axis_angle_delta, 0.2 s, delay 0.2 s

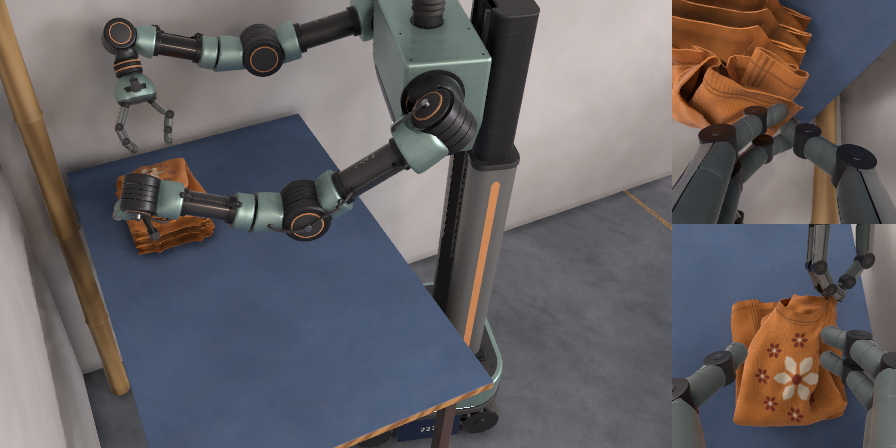R 651 -38 211, -18 61 -77, 96 29 0, 59, tips 0 -39 145, 12 38 147, -12 38 147. L 697 88 122, 22 -65 -73, 91 40 -8, 0, tips 0 5 145, 12 -5 148, -12 3 144. Base. Camera 437 1337 1201, -11 -72 -68, -99 15 0

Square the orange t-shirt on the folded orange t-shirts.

right position: 0.0 0.0 0.0; gripper: 6.0; thumb: 0.0 0.0 0.0; index: 0.0 0.0 0.0; middle: 0.0 0.0 0.0
left position: 1.3 0.4 0.1; rotation: 0.43 -0.56 0.71 1.1; thumb: 0.0 -2.9 -2.0; index: 0.0 2.7 -1.6; middle: 0.0 1.6 -1.0
base: 0.0 0.0 0.0
